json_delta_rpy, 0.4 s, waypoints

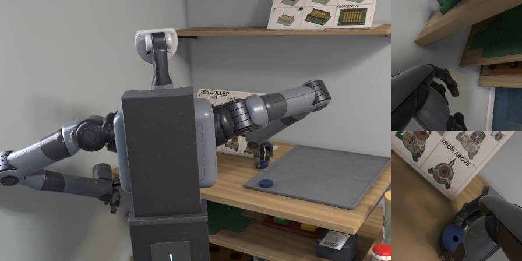R 565 -353 818, -1 2 -100, 86 -51 -2, 44, tips 17 17 123, 26 77 124, 6 77 124, -13 40 65. L 401 258 722, 0 0 -100, -100 -9 0, 16, tips 18 -24 107, 26 -69 109, 6 -44 75, -13 -40 67. Base. Camera -1278 -102 1530, 96 1 -29, -1 -100 -7

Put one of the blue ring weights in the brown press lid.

{"right": {"position": {"x": 4.0, "y": 5.0, "z": 30.6}, "rotation": {"roll": 0.0, "pitch": -0.1, "yaw": 0.0}, "grip": 0.30, "thumb": {"thumb_x": 1.0, "thumb_y": 18.3, "thumb_z": -3.0}, "index": {"index_x": -1.0, "index_y": -10.0, "index_z": -0.9}, "middle": {"middle_x": 0.0, "middle_y": -10.0, "middle_z": -2.0}, "ring": {"ring_x": 0.0, "ring_y": 0.0, "ring_z": -3.9}}, "left": {"position": {"x": 0.6, "y": 0.0, "z": -0.1}, "rotation": {"roll": -0.6, "pitch": -0.6, "yaw": -0.1}, "grip": 0.16, "thumb": {"thumb_x": -0.9, "thumb_y": -0.2, "thumb_z": 0.4}, "index": {"index_x": 0.4, "index_y": 0.6, "index_z": -0.1}, "middle": {"middle_x": 0.0, "middle_y": -0.1, "middle_z": -0.7}, "ring": {"ring_x": 0.0, "ring_y": 0.0, "ring_z": 0.1}}}
